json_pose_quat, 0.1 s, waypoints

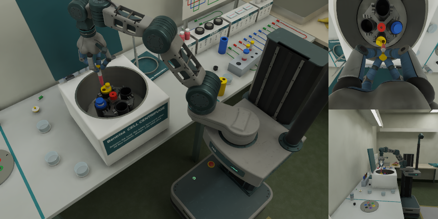R 365 -539 331, 0 0 -100, 75 -66 0, 16, tips 0 -19 156, 18 0 156, 0 16 156, -17 0 156. Base. Camera 665 294 1053, -39 -50 -77, -78 63 -1
{"arm": {"position": [0.365, -0.539, 0.331], "rotation": [0.000, -0.911, -0.412, 0.001], "gripper": 0.016, "thumb": [0.000, -0.019, 0.156], "index": [0.018, 0.000, 0.156], "middle": [0.000, 0.016, 0.156], "ring": [-0.017, 0.000, 0.156]}, "base": [0.000, 0.000, 0.000]}

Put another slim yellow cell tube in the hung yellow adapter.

{"arm": {"position": [0.363, -0.538, 0.290], "rotation": [-0.001, -0.909, -0.416, 0.002], "gripper": 0.002, "thumb": [0.000, -0.012, 0.153], "index": [0.007, 0.000, 0.150], "middle": [0.001, 0.006, 0.151], "ring": [-0.006, 0.000, 0.151]}}
